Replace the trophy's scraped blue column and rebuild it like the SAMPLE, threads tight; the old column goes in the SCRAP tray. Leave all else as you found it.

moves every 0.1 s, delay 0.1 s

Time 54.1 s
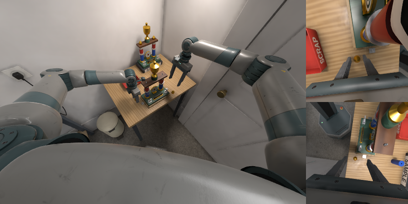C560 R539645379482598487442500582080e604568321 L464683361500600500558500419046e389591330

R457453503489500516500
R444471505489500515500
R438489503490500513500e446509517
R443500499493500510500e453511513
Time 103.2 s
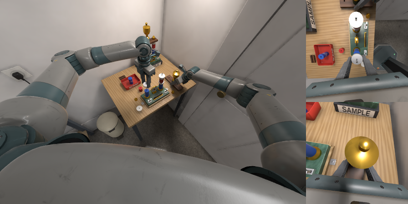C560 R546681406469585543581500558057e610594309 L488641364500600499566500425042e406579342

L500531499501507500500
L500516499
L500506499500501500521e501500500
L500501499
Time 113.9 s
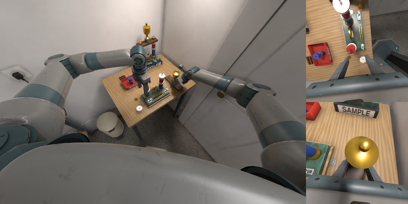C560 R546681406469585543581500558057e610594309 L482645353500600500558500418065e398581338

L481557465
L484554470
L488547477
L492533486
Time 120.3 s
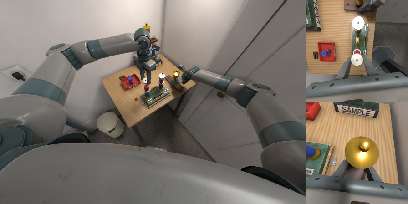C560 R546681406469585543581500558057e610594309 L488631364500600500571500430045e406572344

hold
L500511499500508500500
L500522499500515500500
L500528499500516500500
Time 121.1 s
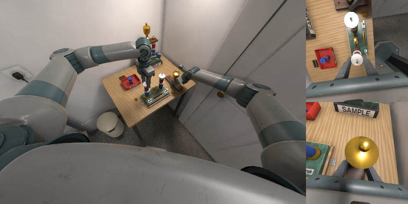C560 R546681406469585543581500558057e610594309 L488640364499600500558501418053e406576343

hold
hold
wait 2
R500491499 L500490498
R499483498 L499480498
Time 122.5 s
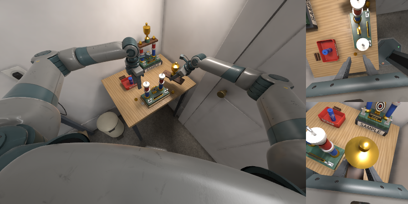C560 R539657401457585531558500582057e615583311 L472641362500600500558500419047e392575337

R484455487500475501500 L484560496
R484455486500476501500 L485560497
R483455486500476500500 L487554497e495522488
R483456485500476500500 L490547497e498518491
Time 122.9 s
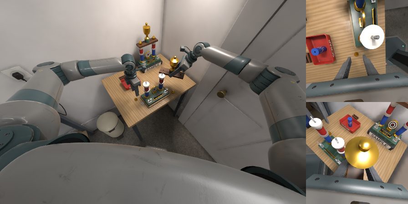C560 R534643397450585517532500595057e614576313 L466662361500600500558500419047e388584331

R482458485500476500500 L494531498
R481463483499476500500 L498518499
R478469481500476500500
R475475479500476500500 L501501499
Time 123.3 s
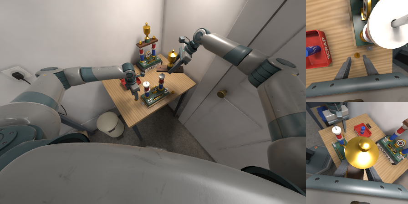C560 R527630392447585502504500600057e610570318 L464672361500600500558500419047e387589329

R471481477500476500500
R468487475500476500500
R465492473500476500500e467497514
R463496471500476500500e466498513
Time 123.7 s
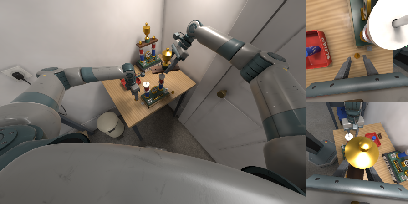C560 R517624385449585487475500597057e601567322 L464673361500600500558500419047e387589329

R464498471500477500500e465498513
R465499472499478500500e463499512
R472504477499482501500
R479509483500486501500
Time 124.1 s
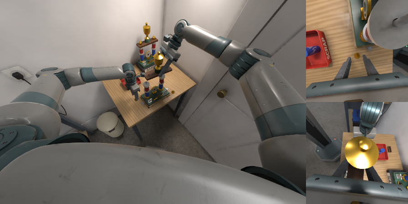C560 R505624376455585473450500587057e591566326 L464673361500600500558500419047e387589329

R489511490
R496509495
hold
R502501498500500500500
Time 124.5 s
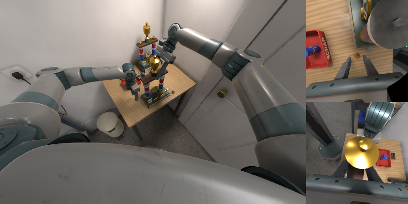C560 R501628373457585469442500582057e585569327 L464672361500600500558500419047e387589329

hold
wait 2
R501501499
R501503499
R501505499
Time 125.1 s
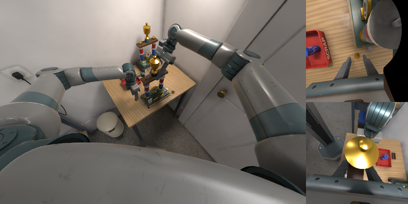C560 R501628373457585469442500582057e585569327 L464672361500600500558500419047e387589329

R501506499
R501506499
R501507498
R501506498
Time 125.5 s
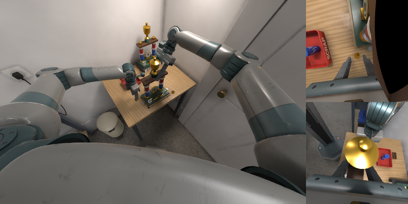C560 R501631373457585469442500582057e584571327 L464672361500600500558500419047e387589329

R501506498
R501504499
hold
hold
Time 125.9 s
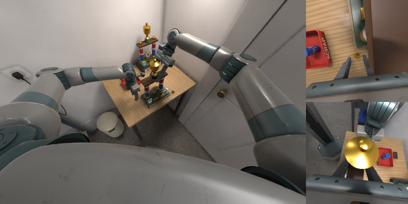C560 R501633373457585469442500582057e584572327 L464672361500600500558500419047e387589329

hold
R501503498
R501508498
R501509498
R501505498500500500523
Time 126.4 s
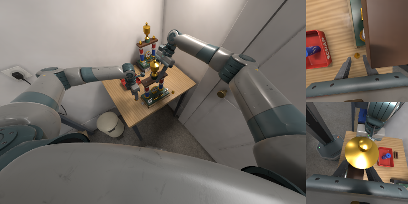C560 R501635373457585469442500582057e584573327 L464672361500600500558500419047e387589329

hold
hold
hold
hold
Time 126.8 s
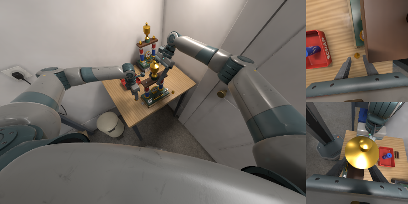C560 R501637373457585469442500582080e584574327 L464672361500600500558500419047e387589329

hold
R508493504
R516486510
R528476518
R537471522501500500500e503478504
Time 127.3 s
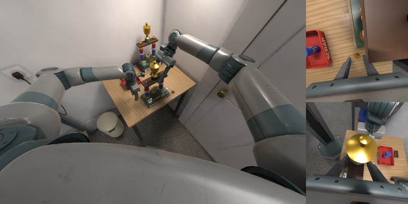C560 R504634375457585469442501582080e584573327 L464672361500600500558500419047e387589329

R545474518502500497500e512477500
R552483509504500494467e524479497
R559495499507500490500
R564507493510500487500
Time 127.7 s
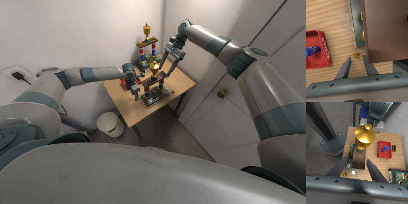C560 R519627381460587471442500582062e589566327 L464673361500600500558500419047e388589329

R557526492511500485500
R545543493511500484500
R530559496511500484500e509516494
R519566499511500484500e499519497
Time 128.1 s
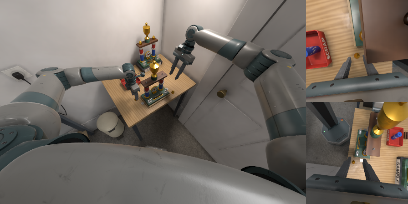C560 R538639379478596485442500582047e604566321 L464672362500600500558500419047e387589329

R513570500511500485500e491523500
R511568500510500485500e487525500
R509563499509500488500e485526501
R507553500507500491500
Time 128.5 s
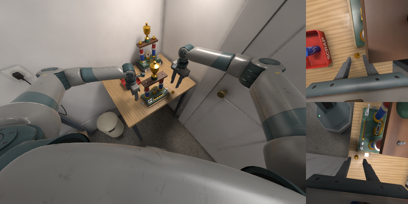C560 R542660379494600495443501582047e603572321 L464673361500600500558500419047e387589329

R504536499
R503520499502500497500
R501507499
hold
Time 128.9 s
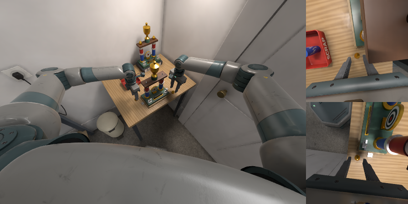C560 R543673379500600499443500582047e599578320 L464673361500600500558500419047e387589329

hold
hold
R500509499 L500509498
R500519499 L500519498
R500526499 L500526498
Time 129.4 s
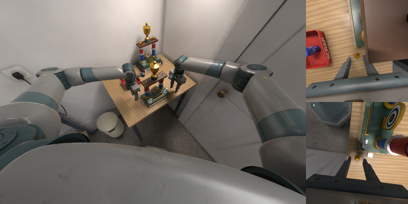C560 R543674380500600500443501582047e598580321 L464674361500600500558500419047e388591329

R500526499 L500526499
R501517499 L500518499
R501509498
hold
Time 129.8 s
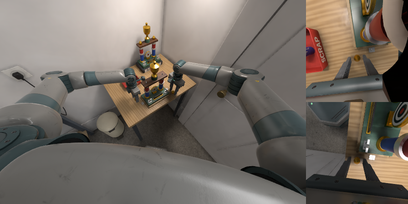C560 R543682379500600499443501582047e596585320 L464682361500600500558500419047e389594327

hold
R500499499500500500460 L500499499500500500460
R500499499500500500460 L500499499500500500460
R500499499500500500468 L500499499500500500465
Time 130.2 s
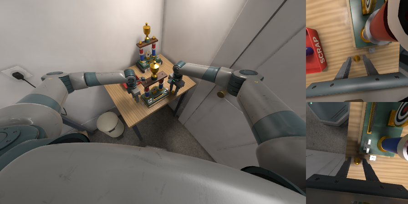C560 R543683379500600499443501582032e596585320 L464682361500600500558500419035e389594328

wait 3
R501493499 L501493499
R500485499501499501500 L501485499
R498468500501497501500 L502467499500497500500
R495453500500494500500e506472506 L503451499500494500500
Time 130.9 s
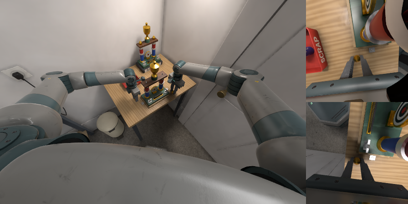C560 R543680379500600500442500582026e598583320 L464680361500600500558500419025e388592328

R491440500500490500500 L504438499500490500500
R488434500500487500500 L505432499500488500500e499471512
R487432500499486500500 L505430499500486500500
R487431501499485500500 L505429500500486500500
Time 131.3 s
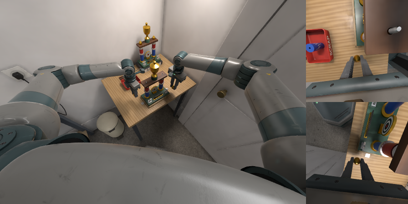C560 R540664380500600500435500576026e599573322 L465663361500600500566500424025e386586330

R487431501499485500500 L505429499499486501500
R486432501500485500500e492464508 L507430500499486501500
R483436501500485500500e487464509 L516435500500485500500
R477442502500485500500e480467510 L526444501500484500500
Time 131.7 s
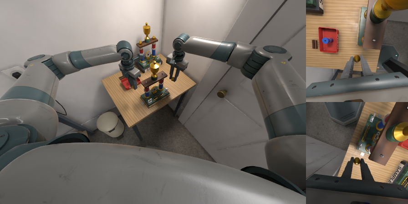C560 R536641381500600500422500563026e599561324 L467639361500600500577500437025e387576334

R464457503500485500500e468478512 L542462503500484500500
R455474505500486500500e457488514 L552479505500485500500
R457494505500489500500e458499512 L550497504500489500500
R467507504500492500500 L537508503500492500500
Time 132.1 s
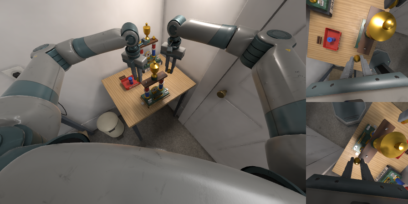C560 R525625382500600500412500548026e590552328 L478625363500600500588500452025e398570341

R481511501 L521511501
R492509499 L510510499
R498505498
L501502498
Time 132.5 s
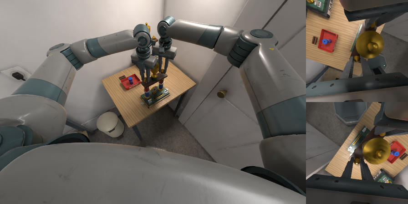C560 R516628383501600499409501542026e582553330 L488627364500600500591500458025e407572344

hold
hold
hold
hold
hold
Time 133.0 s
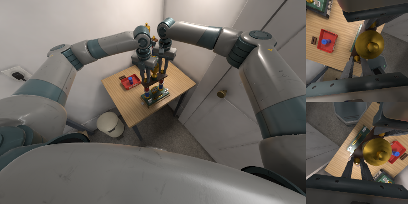C560 R516628383500600499409501542026e582554330 L488628364500600500591500458025e406573344

L501499498
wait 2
R501501499500487500500 L501501499500487500500
R501503499500475500500 L502502499500475500500
R501504499500468500500 L502504499500468500500
R501504499500470501500 L501504499501470500500
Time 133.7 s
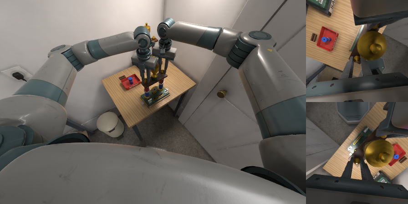C560 R516629383501600499405501531026e582554330 L488629364500600500595500469025e407574344

R500505499500479501500 L501505499501479500500
R501505498 L501505498
R500504498
hold
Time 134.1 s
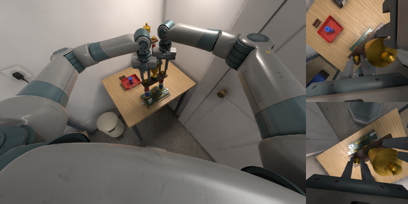C560 R516631383500600499400500504026e582556330 L488631364500600500600500497025e407576343

R500500499 L501500499
hold
hold
R500500499501522500500e498499501 L501500499500523500500e501494502
R500500499501545500500 L501500500500545500500
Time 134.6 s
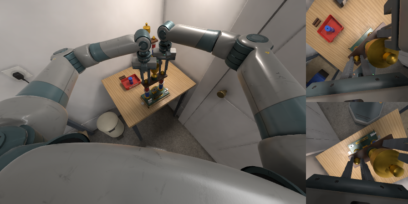C560 R516631384500600499400500504026e582556330 L488631364500600500600500497025e407576344

R500500499501562500500 L501501500500562500500
R500500499500568500500e498501500 L501501500500567500500
R501500499500569500500 L502501500500569500500
R501500499500569500500 L502501500500569500500
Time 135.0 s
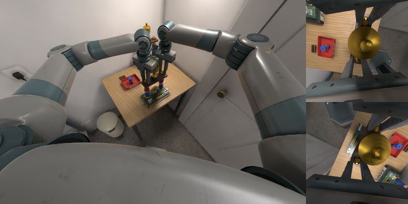C560 R516631384500600500432500574026e582556330 L488631364500600500568500427025e406572344

R501500499500568500500 L502501500500569500500
R501500499500568500500e497502500 L502500499500569500500e500491502
R501500499500568500500 L502501499500569500500
R501500499500561500500 L502500499500562500500
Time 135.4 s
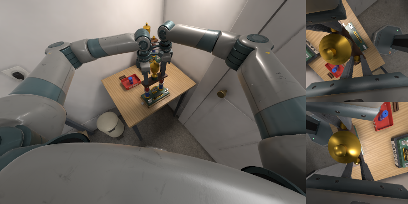C560 R516631384500600500496500600026e582557330 L488631364500600500505500400025e406571345

R501500499500523500500 L502500499500524500500
R501500499500480500510e498500500 L502500499500481500510
R501499499500447500508 L502500499500447500508
R501499499500433500500 L502500499500434500500e501508499
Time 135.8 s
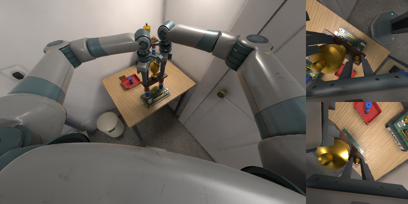C560 R516632384500600500516500599035e582557330 L488631364500600500485500401035e406569345

R500498499500430500500 L501498499500430500500
R500498498500430500500e498498500 L500498498500430500500
R500499498500430500500 L500499498500430500500
R501499498500430500500 L500499498500430500500
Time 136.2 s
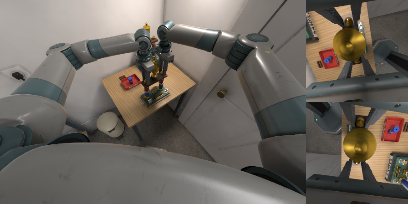C560 R516631383500600500431501573034e582555330 L488631364500600500569500428033e406572344

R501499499500430500500 L501499499500430500500
R501499499500430501500e499500500 L501499499500430500500e503508499
R501499499500454501466 L501499499500454500466
R501499498500498500500 L501499499500498500500
